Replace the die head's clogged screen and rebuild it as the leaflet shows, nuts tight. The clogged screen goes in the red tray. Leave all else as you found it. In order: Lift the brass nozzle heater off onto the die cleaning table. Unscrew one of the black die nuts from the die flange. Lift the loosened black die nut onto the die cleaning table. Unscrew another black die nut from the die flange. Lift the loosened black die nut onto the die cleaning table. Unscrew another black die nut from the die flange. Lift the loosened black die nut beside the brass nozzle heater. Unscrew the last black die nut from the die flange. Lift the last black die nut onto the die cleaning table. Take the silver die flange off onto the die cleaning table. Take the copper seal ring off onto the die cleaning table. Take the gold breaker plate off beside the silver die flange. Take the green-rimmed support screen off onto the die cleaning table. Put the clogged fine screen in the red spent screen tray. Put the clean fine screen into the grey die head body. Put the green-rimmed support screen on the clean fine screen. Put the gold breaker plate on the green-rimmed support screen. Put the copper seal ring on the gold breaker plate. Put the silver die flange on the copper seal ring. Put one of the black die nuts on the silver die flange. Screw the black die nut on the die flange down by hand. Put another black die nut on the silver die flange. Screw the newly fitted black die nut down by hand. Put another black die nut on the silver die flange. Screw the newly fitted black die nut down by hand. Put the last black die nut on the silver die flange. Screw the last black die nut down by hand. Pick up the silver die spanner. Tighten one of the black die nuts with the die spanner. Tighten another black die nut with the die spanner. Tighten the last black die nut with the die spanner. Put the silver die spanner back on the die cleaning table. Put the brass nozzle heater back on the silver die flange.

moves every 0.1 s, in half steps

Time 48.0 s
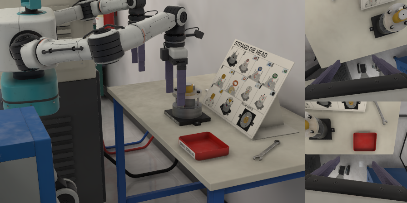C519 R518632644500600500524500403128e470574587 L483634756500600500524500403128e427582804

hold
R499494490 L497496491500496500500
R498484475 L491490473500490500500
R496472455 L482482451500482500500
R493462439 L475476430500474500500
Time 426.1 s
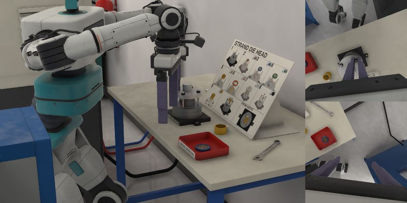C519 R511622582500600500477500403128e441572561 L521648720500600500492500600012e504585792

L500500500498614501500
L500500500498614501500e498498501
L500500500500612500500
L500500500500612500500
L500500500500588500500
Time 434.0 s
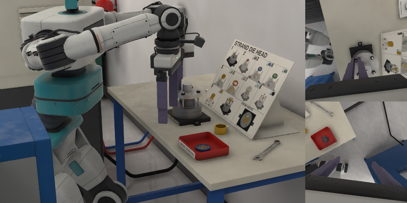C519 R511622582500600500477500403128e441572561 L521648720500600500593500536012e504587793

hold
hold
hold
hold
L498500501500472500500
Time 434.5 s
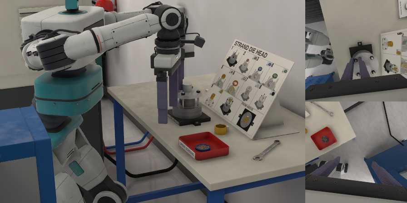C519 R511622582500600500477500403128e441572561 L521648720500600500592500539019e504586793

L498500501500426500500
L500500500500396500500e499494503
L500500500500388500500
L500500500500386500500
L500502500500386500500
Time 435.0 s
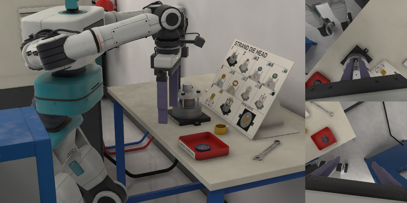C519 R511622582500600500477500403128e441572561 L521648720500600500518500598019e504586793

L500500500500386500500e500496500
L500500500500386500500
L500500500500388500500e501492496
L500502500500388500500
L500500500500386500500
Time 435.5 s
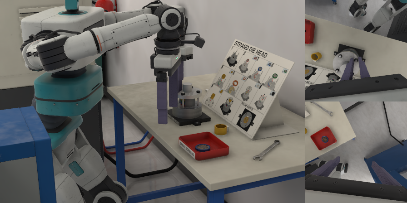C519 R511622582500600500477500403128e441573561 L521648720500600500421500562019e503585793

L500500500500386500500
L500500500501386502500e501494497
L500500500501386502500
L500500500500386500500
L500500500500386500500e499492498
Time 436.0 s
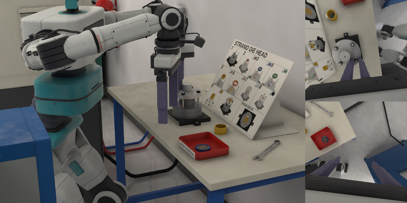C519 R511622582500600500477500403128e441572561 L521648720500600500409500458019e504584793

L500500500500386500500
L500500500500386500500
L500500500500386500500
L500500500500386500500e500496500
L499500498500386500500
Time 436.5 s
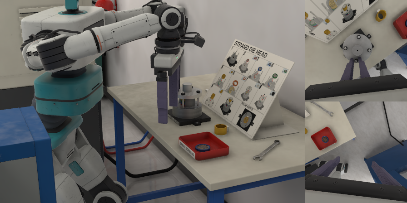C519 R511622582500600500477500403128e441572561 L521648720500600500495500400019e503583793

L500500500500386500500
L500500500500386500500e499496503
L500500500500386500500
L500500500500414500500
L500500500500460500500
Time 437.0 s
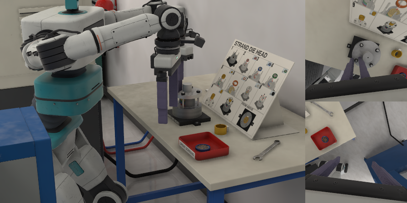C519 R511622582500600500477500403128e441572561 L521648720500600500577500436019e504583793

hold
hold
L500500500500500500481
hold
hold
hold
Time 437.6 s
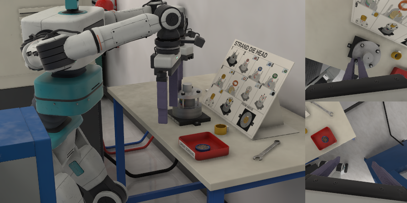C519 R511622582500600500477500403128e441572561 L521648720500600500578500438012e504583793

hold
hold
L500500500500508500500
L500500500498548501500e498494501
L500502500498592501500
L500502500499610498500
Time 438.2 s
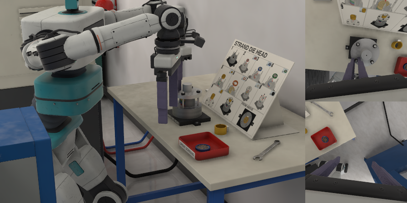C519 R511622582500600500477500403128e441572561 L521648720500600500551500414012e503582793

L500502500500612500500
L500502500500612500500e500502500
L500502500500614500500
L500502500500614500500
L500502500500614500500
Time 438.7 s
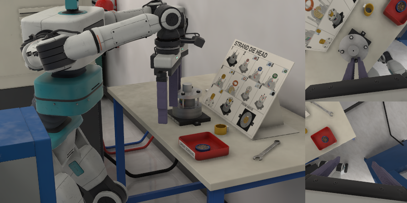C519 R511622582500600500477500403128e441572561 L521648720500600500448500415012e503584793

L500502500500614500500e501500497
L500502500500612500500
L500502500500612500500
L500502500500614500500
L501502502500614500500e499500503
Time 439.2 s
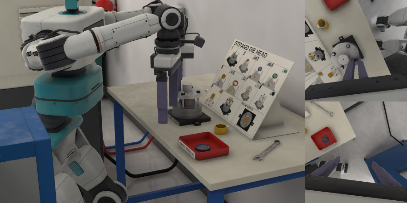C519 R511622582500600500477500403128e441572561 L521648720500600500400500506012e504585793

L501502502500614500500
L501502502500614500500
L500502500500614500500
L500502500502614499500e502502499
L500502500500614500500
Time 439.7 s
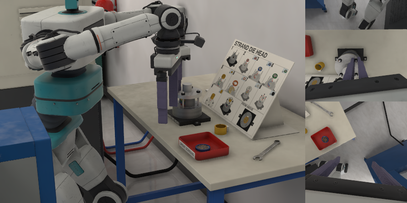C519 R511622582500600500477500403128e441572561 L521648720500600500459500591012e504586793

L500502500500612500500
L500502500500612500500e499500503
L500502500500614500500
L500502500500608500500
L500502500500568500500
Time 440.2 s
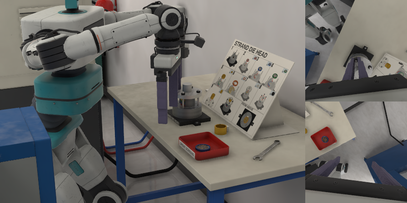C519 R511622582500600500477500403128e441572561 L521648720500600500559500581013e504586793

L500502500500524500500
hold
hold
L500502500500500500510
L500502500500500500506
